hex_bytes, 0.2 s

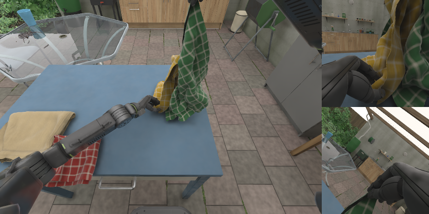R 85 101 452, -16 87 48, -27 -50 82, 0, tips 13 35 106, 19 42 106, 5 42 108, -11 39 102, -23 40 92. L -10 507 428, 75 64 14, -3 25 -97, 10, tips 13 -25 105, 18 -49 106, 4 -47 106, -11 -50 102, -23 -52 92. Base. Head 0 50. Camera 1343, 0 77 64, 100 0 0

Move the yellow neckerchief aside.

800800800800800800FE480080080080080080080080080080080080080080080080480E7FE800800800FE58017D880080083080280083080A8008288017FF829800800800800800800
